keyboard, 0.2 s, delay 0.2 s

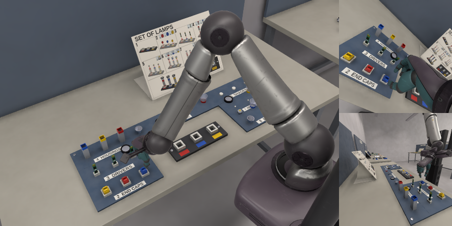R -123 886 662, 1 100 0, -53 1 85, 18, tips 15 24 125, 15 70 125, 6 44 74, -10 40 66, -21 39 59. Camera 962, -2 70 71, 100 3 0

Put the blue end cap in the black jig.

-
